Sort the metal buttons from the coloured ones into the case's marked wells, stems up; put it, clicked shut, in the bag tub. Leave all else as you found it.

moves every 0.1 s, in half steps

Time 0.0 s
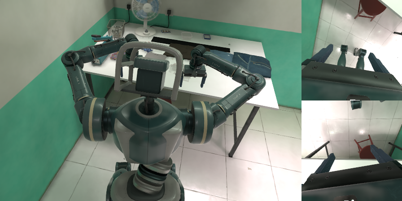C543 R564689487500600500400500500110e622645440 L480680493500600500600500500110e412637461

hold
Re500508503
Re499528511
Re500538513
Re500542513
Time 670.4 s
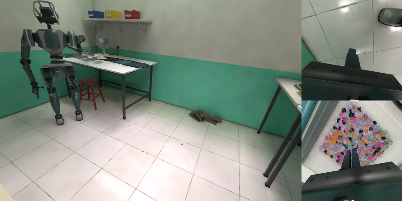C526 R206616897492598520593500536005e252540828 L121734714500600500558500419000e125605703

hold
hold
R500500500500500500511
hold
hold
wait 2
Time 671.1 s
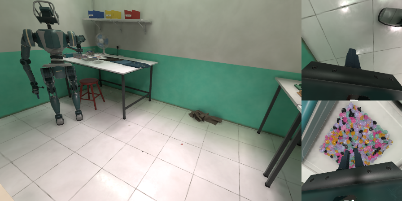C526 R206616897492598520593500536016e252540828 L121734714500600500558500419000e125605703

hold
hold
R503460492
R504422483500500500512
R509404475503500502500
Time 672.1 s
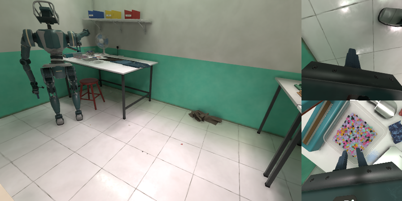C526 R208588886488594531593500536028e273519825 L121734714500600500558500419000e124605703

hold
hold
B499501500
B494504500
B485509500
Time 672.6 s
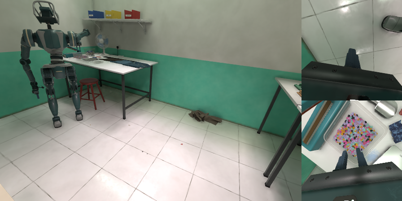C526 R208588885488595530593500536028e273519824 L121734713500600500558500419000e124605702

B474515500
B465521500
B457527500
B450531501
B446533501
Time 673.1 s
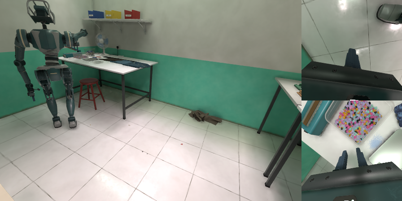C526 R207588862488595530593500536028e272519801 L121734690500600500558500419000e124605679

B444534501
B444534500
B447532500
B452530500
B459526501
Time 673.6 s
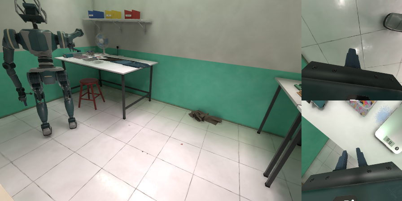C526 R207588828488595530593500536028e272519767 L121734656500600500559500419000e124605645

B467521500
B476515500
B486508500
hold
hold
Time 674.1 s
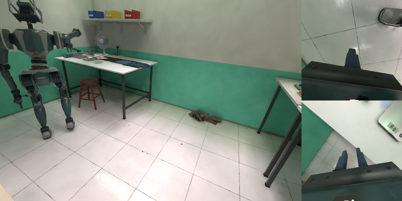C526 R206588815488595530593500536028e271519754 L120734643500600500559500419000e123605631

hold
hold
hold
hold
hold
Re506514502
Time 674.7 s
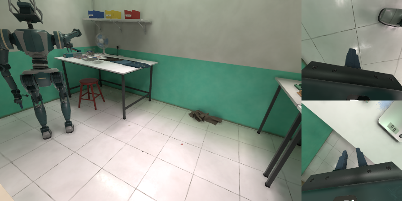C526 R206588815488595530593500536028e271519754 L120734643500600500559500419000e123605631

Re511530505
Re511540505
Re511542505
Re509544504
Re508542503
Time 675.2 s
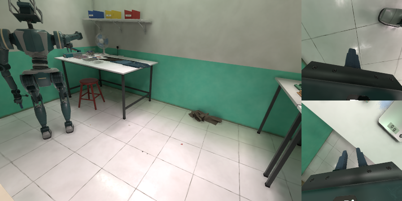C526 R206588815488595530593500536028e274529755 L120734643500600500559500419000e124605631

Re503540502
Re502542501
Re500542500
Re498542499
Re496540499
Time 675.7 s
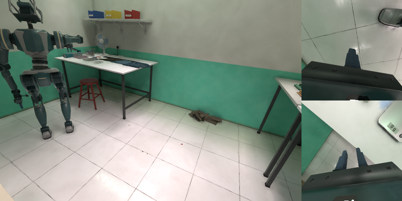C526 R206588815488595530593500536028e274540755 L120734643500600500559500419000e123605631

Re494542498
Re489542498
Re491542496
R513520458488504514500
R529548402473508533500
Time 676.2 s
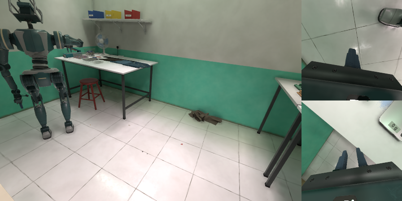C526 R207589812485595527593505535028e275551754 L120734643500600500559500419000e123605631

R545560371467514543500
R543558367465516542500
R541556374468516537500
R543556377472516532500
R548558378474518528500
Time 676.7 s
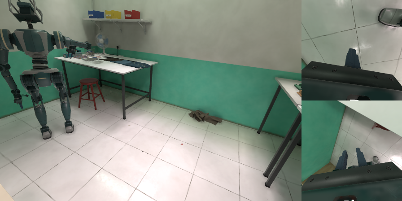C526 R218603782457590507589541518028e308554736 L120734643500600500559500419000e123605631

R549558383476520525500
R554560387477522521500
R558562392479522517500
R557564396479524513500
R560566398480526508500
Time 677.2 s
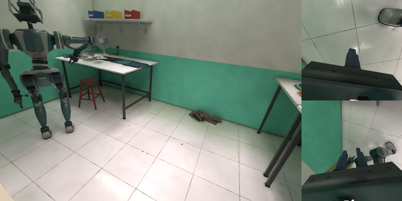C526 R234621749440580500580559488028e323536721 L120734643500600500559500419000e123605631

R563568402481526504500
R565572406480528501500
R559568419482528498500
R552560436487524494500
R548554446488520492500
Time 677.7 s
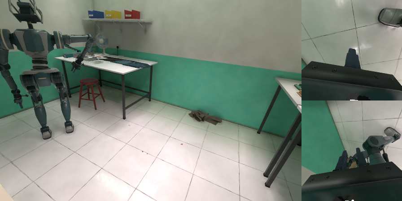C526 R250639726441580502573555459028e324532719 L120734643500600500559500419000e123605631

R550560442487522491500
R562574433487528487500
R570586427488532482500
R574592425489532481500
R573594423490532479500
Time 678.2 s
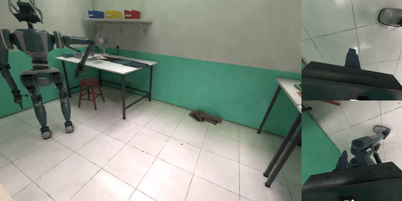C526 R266659709453588507565540436028e324544719 L120734643500600500559500419000e123605631

R570596424491534477500e501580474
R568600423491534474500
R570604420489534473500
R563604424489534476500
R560610425487534477500
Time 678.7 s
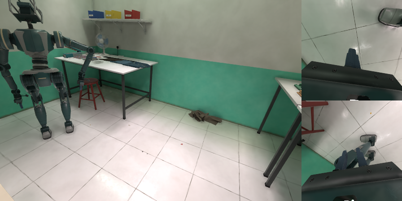C526 R285686688476596510548521415028e322567710 L120734643500600500559500419000e123605631

R558614431486536478500
R555612443484538480500
R554608454484544480500
R554610462486552481500e449580440
R551596467488550485500e446570440
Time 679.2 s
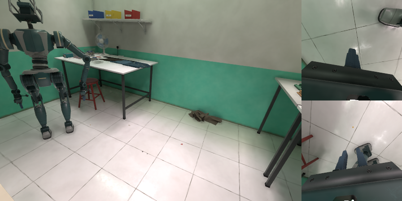C526 R298713674494600503519504402028e312590693 L120734643500600500559500419000e123605631

R532552481494528491500
R515514496498508496500
hold
hold
hold
